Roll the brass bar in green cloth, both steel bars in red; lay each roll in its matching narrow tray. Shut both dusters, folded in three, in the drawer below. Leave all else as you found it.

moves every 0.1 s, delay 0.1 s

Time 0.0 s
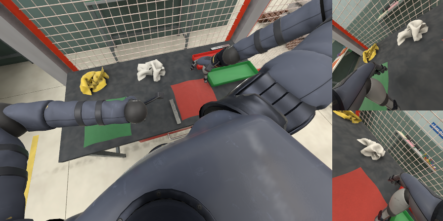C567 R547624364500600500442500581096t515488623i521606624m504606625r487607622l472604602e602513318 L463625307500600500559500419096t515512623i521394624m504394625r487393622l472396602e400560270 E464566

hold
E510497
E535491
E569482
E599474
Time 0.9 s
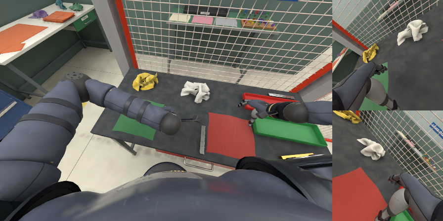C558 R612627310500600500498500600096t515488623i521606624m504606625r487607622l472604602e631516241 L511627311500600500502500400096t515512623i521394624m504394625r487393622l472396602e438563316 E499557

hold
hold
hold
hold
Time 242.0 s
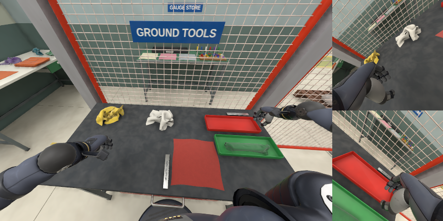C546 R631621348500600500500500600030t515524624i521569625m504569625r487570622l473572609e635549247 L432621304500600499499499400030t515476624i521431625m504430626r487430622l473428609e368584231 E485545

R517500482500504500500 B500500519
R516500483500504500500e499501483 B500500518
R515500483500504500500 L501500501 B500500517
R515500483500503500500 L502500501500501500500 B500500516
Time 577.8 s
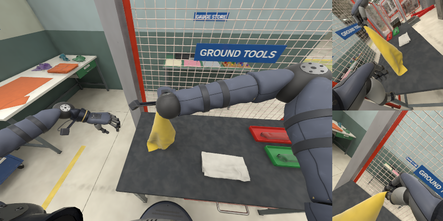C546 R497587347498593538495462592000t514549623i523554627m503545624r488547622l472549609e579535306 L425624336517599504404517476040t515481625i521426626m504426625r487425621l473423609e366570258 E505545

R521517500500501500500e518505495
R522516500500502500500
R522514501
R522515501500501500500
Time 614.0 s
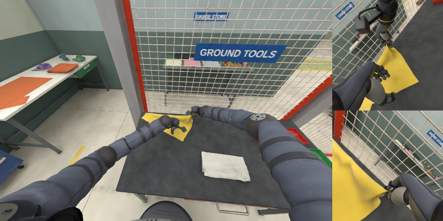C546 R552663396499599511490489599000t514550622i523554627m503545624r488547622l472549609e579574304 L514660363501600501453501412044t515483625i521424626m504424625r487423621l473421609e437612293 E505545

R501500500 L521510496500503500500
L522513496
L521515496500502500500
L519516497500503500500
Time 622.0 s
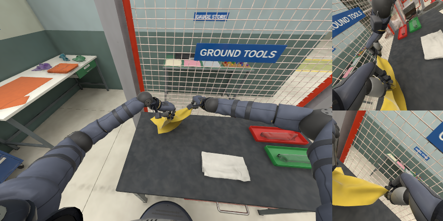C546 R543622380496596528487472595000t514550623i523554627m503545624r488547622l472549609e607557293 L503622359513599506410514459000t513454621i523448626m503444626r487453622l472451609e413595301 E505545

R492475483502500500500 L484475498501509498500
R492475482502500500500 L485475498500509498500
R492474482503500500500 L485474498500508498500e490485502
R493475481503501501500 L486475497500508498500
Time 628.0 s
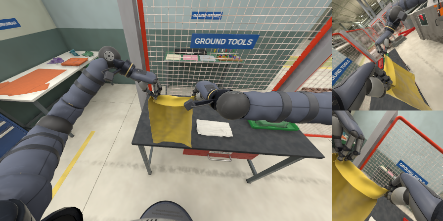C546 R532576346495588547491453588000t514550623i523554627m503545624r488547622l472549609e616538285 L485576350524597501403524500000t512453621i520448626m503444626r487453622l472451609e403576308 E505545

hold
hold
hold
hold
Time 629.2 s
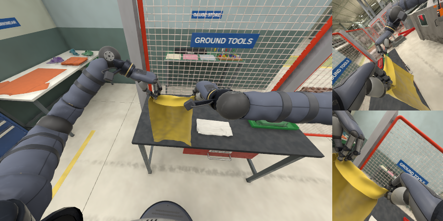C546 R532576346495588547491453588000t514550623i523554627m503545624r488547622l472549609e616538283 L485576349524597500403524500000t512453621i520448626m503444626r487453622l472451609e403576305 E505545

hold
hold
hold
hold
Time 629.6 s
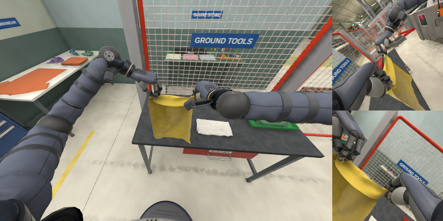C546 R532576346495588547491453588000t514550623i523554627m503545624r488547622l472549609e616538283 L485576349524597500403524500000t512453621i520448626m503444626r487453622l472451609e403576305 E505545

hold
hold
hold
hold
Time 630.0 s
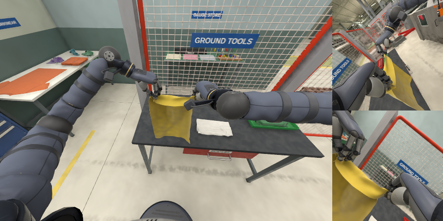C546 R532576346495588547491453588000t514550623i523554627m503545624r488547622l472549609e616538283 L485576349524597500403524500000t512453621i520448626m503444626r487453622l472451609e403576305 E505545

hold
hold
hold
hold
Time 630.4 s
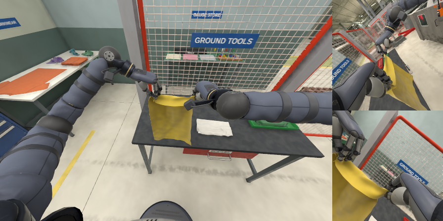C546 R532576346495588547491453588000t514550623i523554627m503545624r488547622l472549609e616538283 L485576349524597500403524500000t512453621i520448626m503444626r487453622l472451609e403576305 E505545

hold
hold
hold
hold
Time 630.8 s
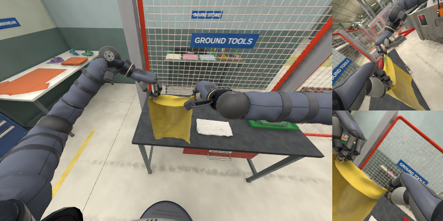C546 R532576346495588547491453588000t514550623i523554627m503545624r488547622l472549609e616538283 L485576349524597500403524500000t512453621i520448626m503444626r487453622l472451609e403576305 E505545

hold
hold
hold
hold
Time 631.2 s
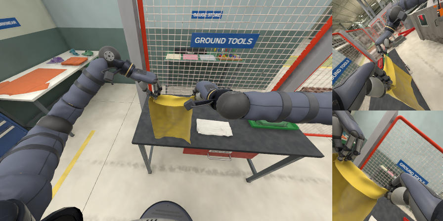C546 R532576346495588547491453588000t514550623i523554627m503545624r488547622l472549609e616538283 L485576349524597500403524500000t512453621i520448626m503444626r487453622l472451609e403576305 E505545

hold
hold
hold
hold
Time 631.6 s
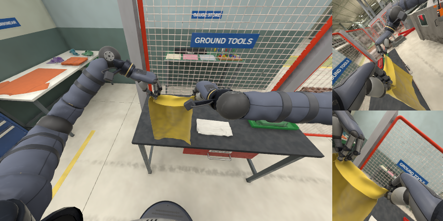C546 R532576346495588547491453588000t514550623i523554627m503545624r488547622l472549609e616538283 L485576349524597500403524500000t512453621i520448626m503444626r487453622l472451609e403576305 E505545

hold
R500505495499500500500 L500501494
R500510490498500500500 L500502488
R499514487497500499500 L499504485
R499516485496500499500 L499507484500499500500
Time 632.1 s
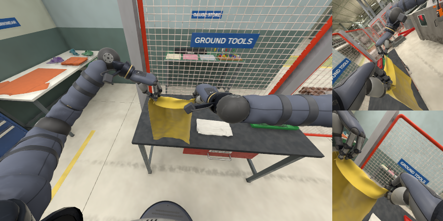C546 R532579343495589545491455589000t514550623i523554627m503545624r488547622l472549609e616539283 L485577346524597500403524500000t512453621i520448626m503444626r487453622l472451609e401577304 E505545

R499518487496500500500 L499509485
R499520489496499500500 L499511487
R500521490497500499500e500505502 L499514489
R500522491497500499500 L500518491
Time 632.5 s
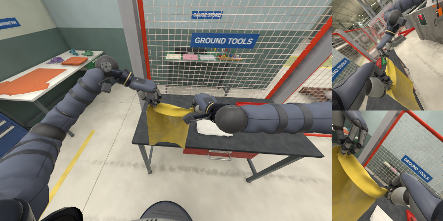C546 R531589337496592539490461591000t514550623i523554627m503545624r488547622l472549609e616543284 L484582339524597500403524499000t512453621i520448626m503444626r487453622l472451609e397581299 E505545

R499522493497500500500 L499521492
R499523494497500500500 L499523493
R499523496497500500500 L500523496
R500524499498500500500 L500523499
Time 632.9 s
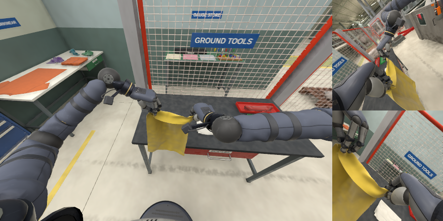C546 R531599334496594535490465593000t514550623i523554627m503545624r488547622l472549609e615548285 L484592336524597500403524499000t512453621i520448626m503444626r487453622l472451609e394586295 E505545

R500525500e498513503 L500525499
R500525500e497512503 L500526500e499507494
R500524500 L500524500e498508492
R500522501 L500522501
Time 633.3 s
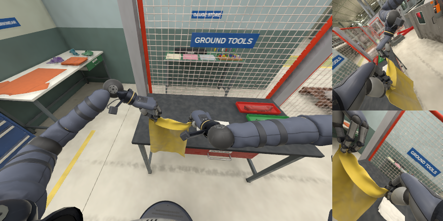C546 R531609334496594534490465593000t514550623i523554627m503545624r488547622l472549609e615553286 L484602336524597500403524500000t512453621i520448626m503444626r487453622l472451609e393589292 E505545

R500517503 L501517504502499500500
R501513508501500500500 L501512508504498501500
R502510514502500500500 L501510515504498501500
R502508520 L502509522504498501500
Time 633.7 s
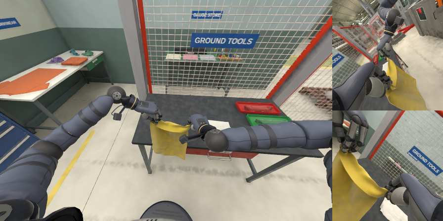C546 R531617338496593536490464593000t514550623i523554627m503545624r488547622l472549609e614559287 L485610341523597505403523498000t512453621i520448626m503444626r487453622l472451609e395592291 E505545

R501508524501500500500e496502504 L502508525504497502500
R501509524502500500500e496500505 L502508526505497502500
R502509522 L502509524505497502500
R501510519502500501500 L502510520504498501500
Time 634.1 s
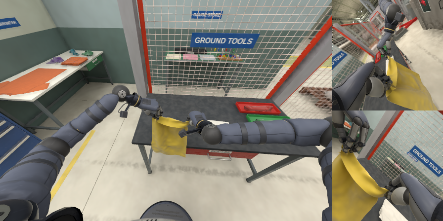C546 R532620347496593537489463592000t514550623i523554627m503545624r488547622l472549609e612559288 L485613351520597511402521496000t512453621i520448626m503444626r487453622l472451609e398593293 E505545

R501512518 L501511518504498501500
R502512518 L501513518504498501500
R502513518501500500500 L501514519504498502500
R501513518502500500500 L502514519503498502500
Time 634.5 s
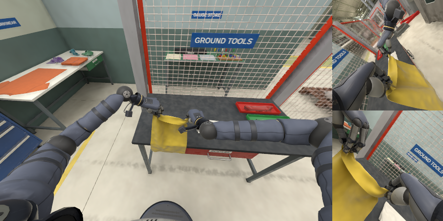C546 R533626357496592539490461592000t514550623i523554627m503545624r488547622l472549609e609563290 L486620361517597518402519494000t512453621i520448626m503444626r487453622l472451609e403594296 E505545

R501513518e491506506 L502513519503498501500
R502514518501500500500e491505506 L501513518504498501500
R501513518502500500500e492507505 L501513518504498501500
R501513518 L501514518504498501500
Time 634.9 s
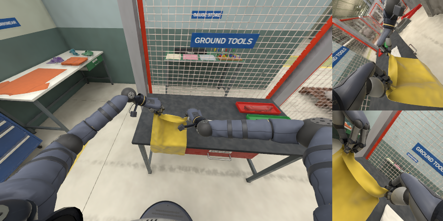C546 R533633365496591541490459591000t514550623i523554627m503545624r488547622l472549609e606566292 L486626369515596523402517492000t512453621i520448626m503444626r487453622l472451609e408595298 E505545

R501514518502500501500 L502514518505498500500i499520490
R502513519 L502513518505498500500
R502514518501500500500 L501513518504498501500
R501513517502500500500 L501513517504498501500
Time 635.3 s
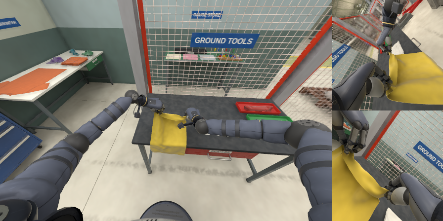C546 R534639373495590542490457590000t514550623i523554627m503545624r488547622l472549609e602571294 L487632378514595529402517490000t512453621i521448626m503444626r487453622l472451609e412597300 E505545

R501511514 L501511514503498500500
R500508511e492503504 L501508510502498500500
R500504506 L500504505502499500500
hold
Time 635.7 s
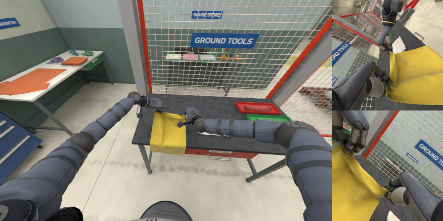C546 R534643378495590543490456589000t514550623i523554627m503545624r488547622l472549609e599573295 L487636382513594532402517489000t512453621i521448626m503444626r487453622l472451609e415598300 E505545

L500500500
hold
R501500500
hold
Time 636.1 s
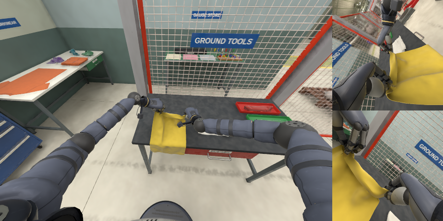C546 R534643378495590544490456589000t514550623i523554627m503545624r488547622l472549609e598573295 L487636383513594533402517489000t512453621i521448626m503444626r487453622l472451609e416598300 E505545

hold
hold
R500502504501500500500 L500502504500498500500
R501504510 L500504509501496500500
R501506514501500500500 L501506513502495500500
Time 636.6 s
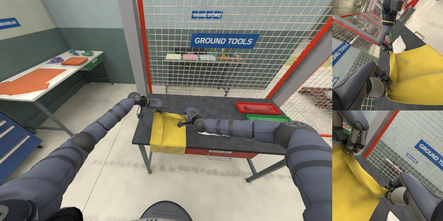C546 R534644380495590544490455589000t514550623i523554627m503545624r488547622l472549609e597574296 L487637384512593533402517487000t512453621i521448626m503444626r487453622l472451609e417598301 E505545

R501507516502500500500 L502507515502494500500
R501507517 L502508516502493501500
R501507517502500501500 L502507516502493501500
R501507516502500501500e488506505 L501507516502493500500
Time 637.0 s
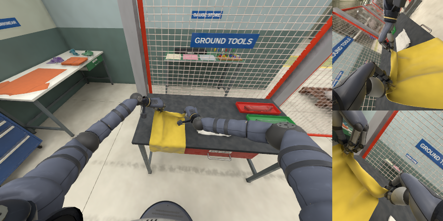C546 R535647387495589546490454588000t514550623i523554627m503545624r488547622l472549609e593578297 L488640391508593537404517478000t512453621i521448626m503444626r487453622l472451609e422598303 E505545

R502507516502501500500 L502508516502494500500
R501506517502500500500 L502508517502494501500
R501507517502500500500 L501507516502494501500
R501506513502500500500 L501506513502495500500
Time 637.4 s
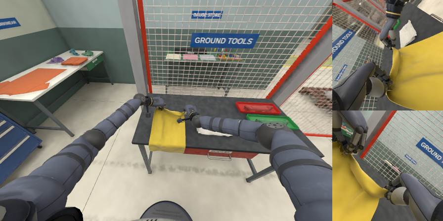C546 R535650395495587548490451587000t514550623i523554627m503545624r488547622l472549609e587581299 L488643399504592540406517470000t512453621i521448626m503444626r487453622l472451609e428597305 E505545

R500503509 L501504509501497500500
R501501505 L500501505
R500500501 L500499501501499500500
hold
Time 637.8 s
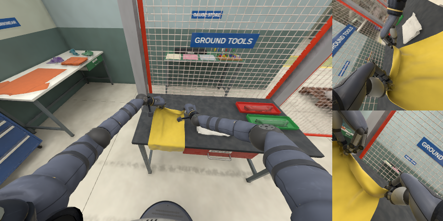C546 R535651399495587550490450586000t514550623i523554627m503545624r488547622l472549609e585582299 L489645402502591541408517466000t512453621i521448626m503444626r487453622l472451609e430597306 E505545

hold
L500500500
hold
hold
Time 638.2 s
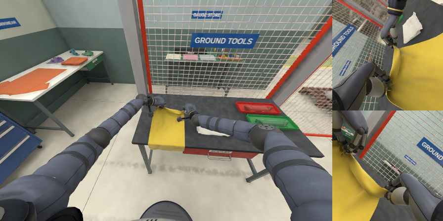C546 R535651399495587550490450586000t514550623i523554627m503545624r488547622l472549609e585582299 L488645402502591541408518466000t512453621i521448626m503444626r487453622l472451609e430597306 E505545

R500500500
hold
hold
hold
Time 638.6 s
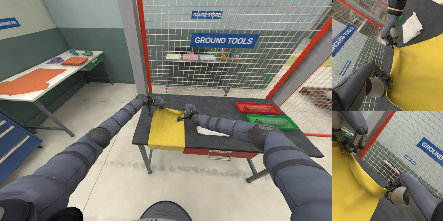C546 R535651399495587550490450586000t514550623i523554627m503545624r488547622l472549609e585582299 L489645402502591541408518466000t512453621i521448626m503444626r487453622l472451609e430597306 E505545

hold
hold
hold
hold
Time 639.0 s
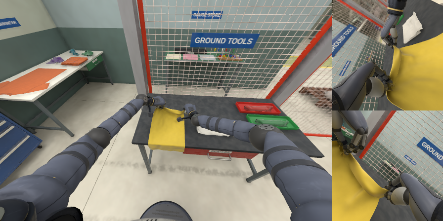C546 R535651399495587550490450586000t514550623i523554627m503545624r488547622l472549609e585582299 L489645402502591541408518466000t512453621i521448626m503444626r487453622l472451609e430597306 E505545

hold
hold
R500498501 L500498501
R500495503 L500496503
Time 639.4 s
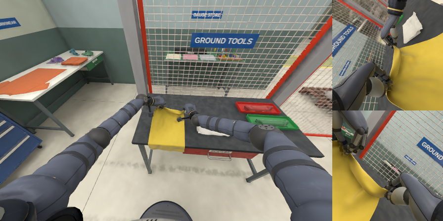C546 R535651399495587550490450586000t514550623i523554627m503545624r488547622l472549609e585582299 L489645402502591541408518466000t512453621i521448626m503444626r487453622l472451609e430597306 E505545

R500494504 L501494504500499500500
R500493504 L501493504500498500500
R501493504 L500493504
R501493504 L500493504500499500500
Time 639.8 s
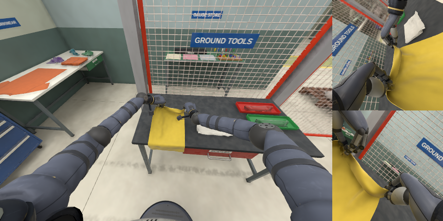C546 R535648400495587550490450586000t514550623i523554627m503545624r488547622l472549609e584581300 L489642404501591541408518464000t512453621i521448626m503444626r487453622l472451609e431595307 E505545

R500494504 L500494504
R500495503 L501495503500499500500
R500498501
hold
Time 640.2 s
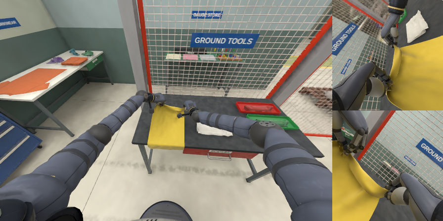C546 R536646402495587550490450586000t514550623i523554627m503545624r488547622l472549609e584579301 L489640405501591541409518463000t512453621i521448626m503444626r487453622l472451609e432594308 E505545

hold
hold
hold
R499500499 L499500499
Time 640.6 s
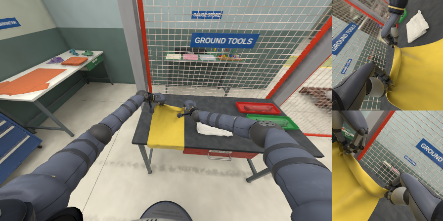C546 R535646402495587550490450586000t514550623i523554627m503545624r488547622l472549609e584579301 L489640405501591541409518463000t512453621i521448626m503444626r487453622l472451609e432594308 E505545

hold
hold
L500499500
hold
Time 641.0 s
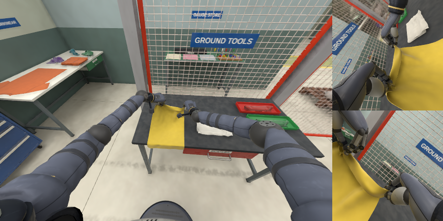C546 R535646402495587550490450586000t514550623i523554627m503545624r488547622l472549609e584579301 L489640405501591541409518463000t512453621i521448626m503444626r487453622l472451609e432594308 E505545

hold
hold
hold
hold
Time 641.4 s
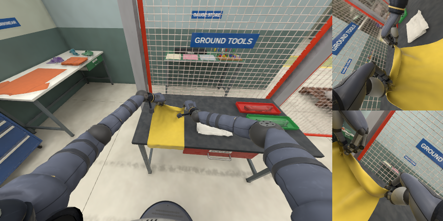C546 R535646402495587550490450586000t514550623i523554627m503545624r488547622l472549609e584580300 L489640405501591541409518463000t512453621i521448626m503444626r487453622l472451609e431594308 E505545

hold
R498505501 L498506501
R496512501e490507501 L497512502
R494516502e487510500 L495517502
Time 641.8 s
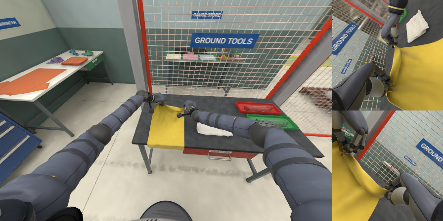C546 R535647402495587550490450586000t514550623i523554627m503545624r488547622l472549609e583580301 L488641406501591541409518463000t512453621i521448626m503444626r487453622l472451609e432594308 E505545

R494516502e486513500 L494520501
R493518501e485514499 L493522500500500501500
R492516500e484513499 L494521499500500502500
R493514499e487511498 L494519498499500503500
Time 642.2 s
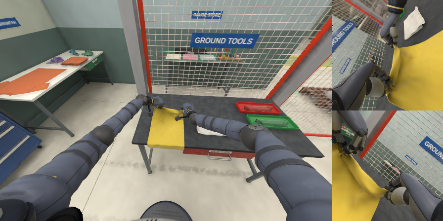C546 R532655403495587550490450586000t514550623i523554627m503545624r488547622l472549609e577585300 L486649406500591541409517463000t512453621i521448626m503444626r487453622l472451609e435595307 E505545

R495511499e490509498 L493517495498501503500
R494509493e497507498 L493513489496503501500
R494505488e505503497 L494510484495505501500
R495504484e510502496 L494508480494506501500
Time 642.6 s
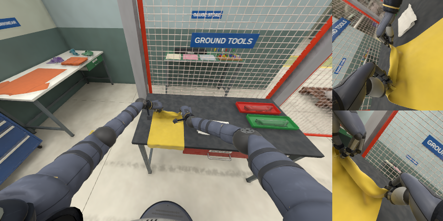C546 R529660401495587550490450586000t514550623i523554627m503545624r488547622l472549609e574590299 L482657402499593536407512465000t512453621i521448626m503444626r487453622l472451609e434597306 E505545

R496503482e511502496 L495506479494506500500
R497503481e512501496 L496504479493506500500
R498502482e512501496 L497503480493507500500
R497502482e512501495 L497504480493507501500
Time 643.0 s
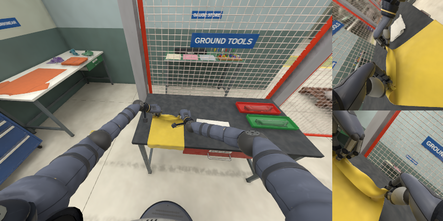C546 R527662393495587550490450586000t514550623i523554627m503545624r488547622l472549609e579590297 L481660393501596528404509473000t512453621i521448626m503444626r487453622l472451609e429599304 E505545

R498502482e511501495 L498504479494507501500
R498502481e511502495 L499503479494507501500
R498502481e511502494 L498503479495507501500
R498502480e510502495 L499503479495506501500
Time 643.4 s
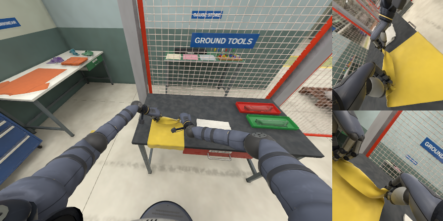C546 R526663385495587550490450586000t514550623i523554627m503545624r488547622l472549609e584591295 L480662383502598519402505483000t512453621i521448626m503444626r487453622l472451609e425601302 E505545

R499502480e510502494 L499504478495506501500
R499503479e509503494 L498504477495506501500
R498504479e508503494 L498505478495505501500
R498507486e503505495 L499509485495504501500
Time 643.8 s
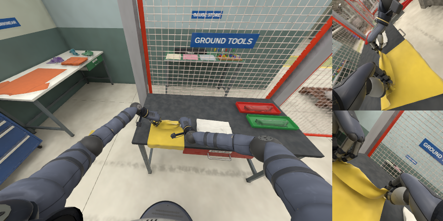C546 R526664375495587550490450586000t514550623i523554627m503545624r488547622l472549609e588592292 L479664373502599512400503492000t512453621i521448626m503444626r487453622l472451609e421603299 E505545

R500511495e498506497 L500512495494504500500
R501513505e492507500 L501514506494504500500i498519491
R501514513e488507501 L501515513496503500500
R501511514e487505503 L501512515497502500500
